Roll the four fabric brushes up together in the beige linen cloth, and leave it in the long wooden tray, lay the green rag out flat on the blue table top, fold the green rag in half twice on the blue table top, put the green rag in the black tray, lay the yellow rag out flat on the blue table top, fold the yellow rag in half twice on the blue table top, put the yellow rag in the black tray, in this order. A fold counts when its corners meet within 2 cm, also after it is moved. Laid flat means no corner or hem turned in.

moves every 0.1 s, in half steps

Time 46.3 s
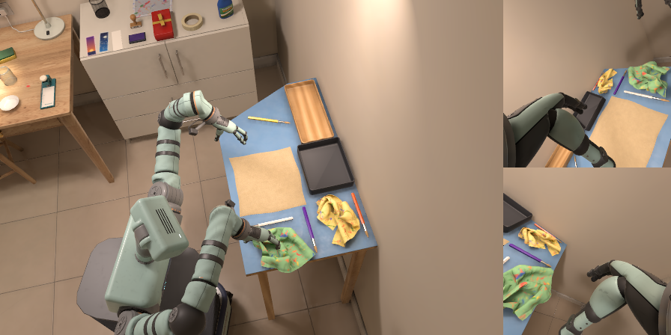C559 R480837383500600500599500484081t513490603i518589604m503590605e433795315 L454827476500600500401500516081t513510603i518411604m503410605e394838511

R497496497 L497496497
R496492499 L496492499
R494482498501500498500e492482506 L494482500e491482501
R494468500e486466506 L492470500501500498500e483466501
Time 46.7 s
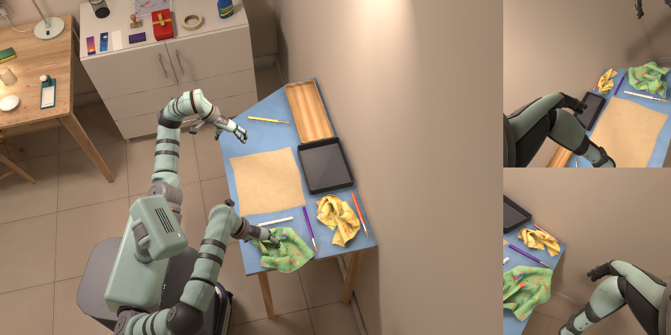C559 R480834383500600500599500484081t513490603i518589604m503590605e432793315 L454825476500600500401500516081t513510603i518411604m503410605e394837511

R492456500e482454509 L490458497e480452502
R492452498e482452509 L492450498e487446502
R497446497e480450510 L496442499e494444500
R499452497500500500500e484456510 L499450497e496450501
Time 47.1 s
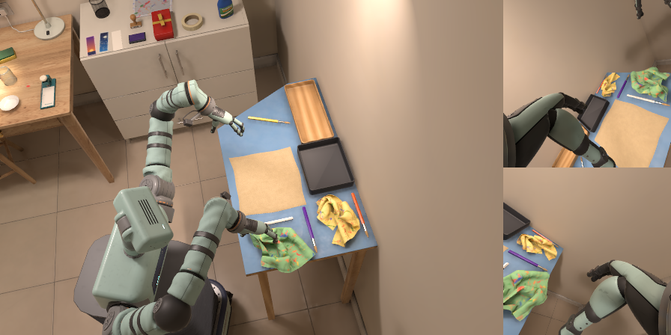C559 R478823383501600500599499484081t513490603i518589604m503590605e427782316 L453814476500600500401500516081t513510603i518411604m503410605e390825511

R499458497e489460509 L499458497e493456502
R499460497e489460507 L499458497501500498500e493458502
R499462497e489460507 L499460497e493458502
R496460499e489460507 L497460497e493456502
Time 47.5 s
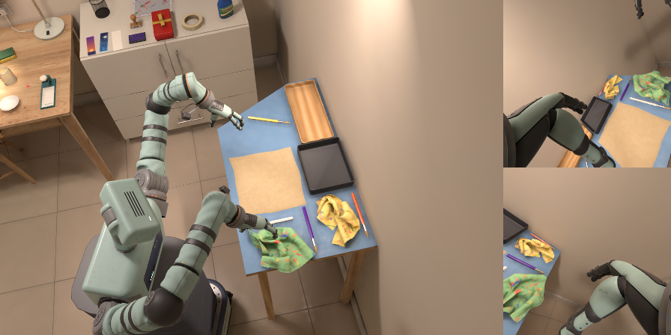C559 R478814383500600500599500484081t513490603i518589604m503590605e424772318 L453806476501600500401501516081t513510603i518411604m503410605e389815511

R497458497e491460508 L497456497500500500500e493454502
R499456497e489460507 L497456497e496454501
R501462498e491462508 L499460497e495458503
R501460498e491462508 L501458498e496456501
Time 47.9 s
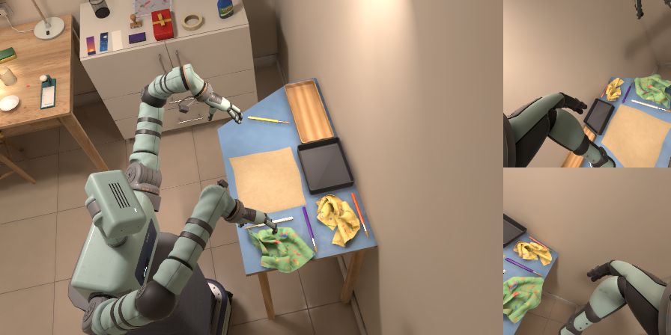C559 R479806383501600500599499484081t513490603i518589604m503590605e421763319 L453797476501600500401501516081t513510603i518411604m503410605e388805512

R499458497e491460508 L499458497e496456501
R497460497e491460508 L499460497e496458501
R499460497e491462508 L499456497500500500500e497456501
R501462498e493464508 L499458497e500458500
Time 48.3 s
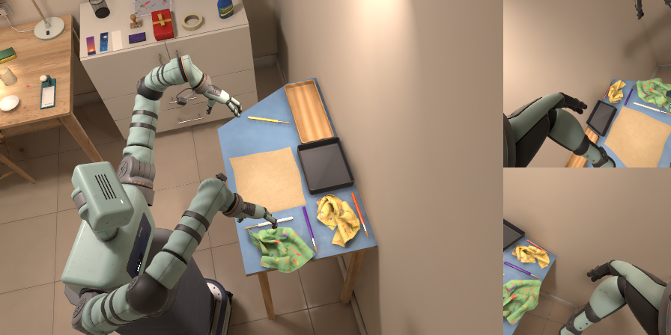C559 R479797383501600500599499484081t513490603i518589604m503590605e419754320 L454788476500600500401500516081t513510603i518411604m503410605e387795512

R499462497e493464508 L499462497e499462502
R499468497e496466507 L499468497e497464501
R501478496e498472506 L499476497e495470503
Re501486504 L499488497500500500500e499486502
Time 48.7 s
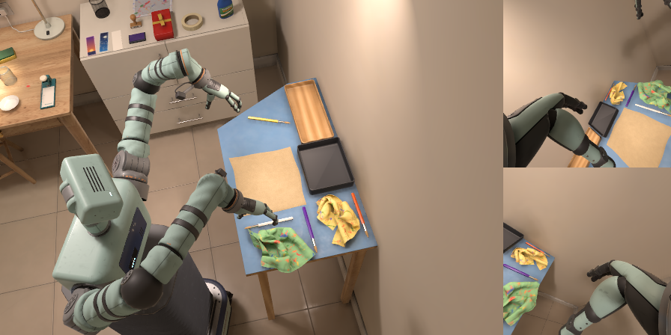C559 R479791383501600500599499484081t513490603i518589604m503590605e418746321 L454782476500600500401500516081t513510603i518411604m503410605e387787512

L499496497e502498501
R499498497499500502500 Le504502499
L499494497
hold
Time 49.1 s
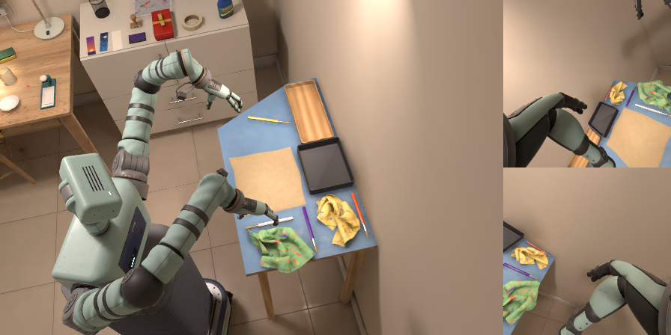C559 R480792383499600500599501484081t513490603i518589604m503590605e418746322 L455783476500600500401500516081t513510603i518411604m503410605e387787512

hold
B501504503
B502514510
B502525519
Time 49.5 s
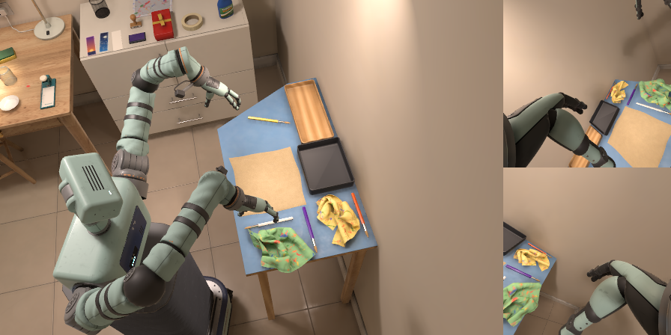C559 R480792387500600500599500486081t513490603i518589604m503590605e420746325 L453782479500600501401500514081t513510603i518411604m503410605e386787515

R500498513500500500500 B503536526
B504545532
B505552538
B505557542
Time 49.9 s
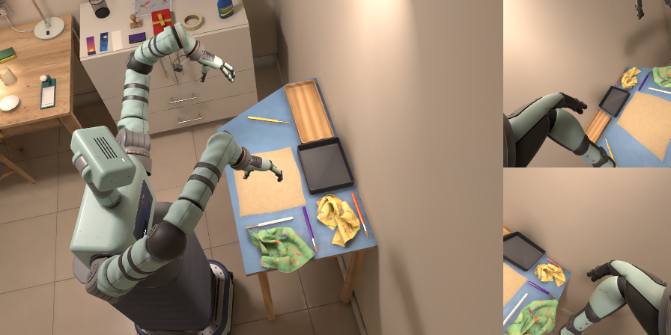C559 R484792422499600500600501497081t513490603i518589604m503590605e429746349 L447783511500600500400500503081t513510603i518411604m503410605e377787535

B505560544
B505560544
B505558543
B505554540
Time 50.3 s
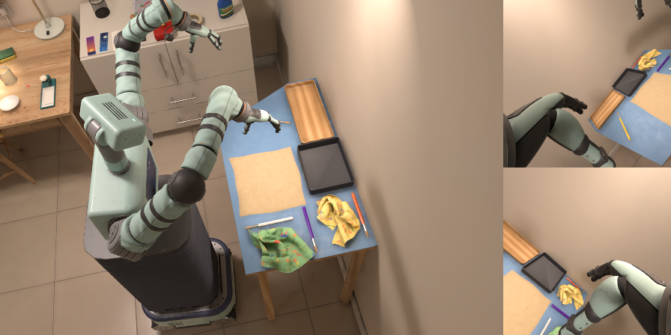C559 R483792459500600500600500509081t513490603i518589604m503590605e438746384 L436783543500600500400500492081t513510603i518411604m503410605e362787562

B504549536
R498496493 B504541530
B503531523
B502520515
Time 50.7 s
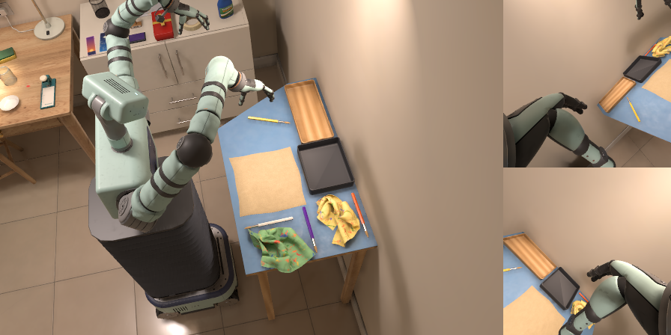C559 R479792491500600499598500519081t513490603i518589604m503590605e442746409 L424783570500600499402500482081t513510603i518411604m503410605e349787579

B501509506
hold
hold
hold
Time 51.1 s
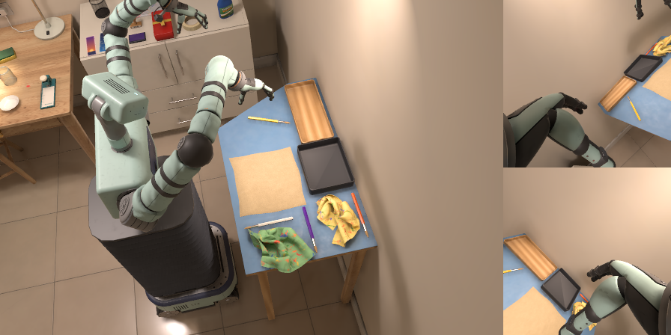C559 R479792490499600500598500519081t513490603i518589604m503590605e443746412 L424782568500600500402500481081t513510603i518411604m503410605e348786581

hold
R495498509
hold
hold
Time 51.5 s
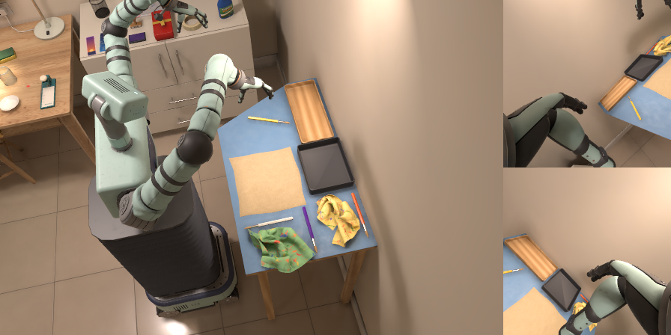C559 R479792492500600500598500519081t513490603i518589604m503590605e442746413 L423783571500600500402500481081t513510603i518411604m503410605e348787581

hold
hold
R497500497502500501500
R494506506508502507500
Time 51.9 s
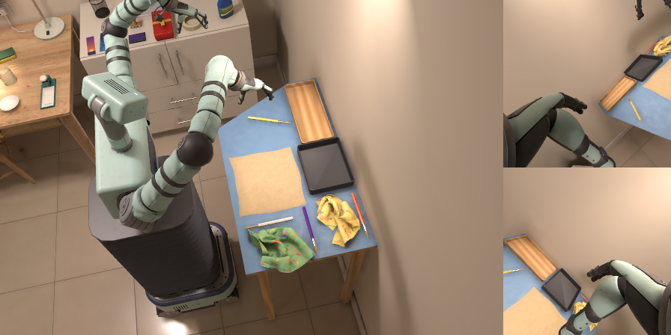C559 R479792492499600501598501519081t513490603i518589604m503590605e443746412 L424782569500600500402500481081t513510603i518411604m503410605e348787581

R491514514516506516500e511512497
R490522520526510523500e517516493 L498498499
R485528522536514532500e526522485
R479530527547522544500e533530481
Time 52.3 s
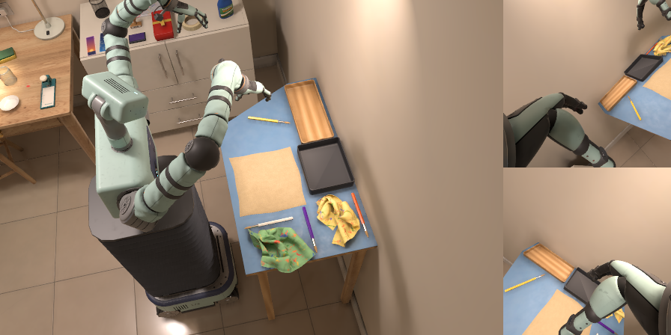C559 R476797497483597520598515514081t513490603i518589604m503590605e447750410 L424783570500600500402500481081t513510603i518411604m503410605e348787581

R477528533554530557500e539540476
R476520537560538569500e542546473
R479508540565548581500e544554468
R489494536567556594500e543560463
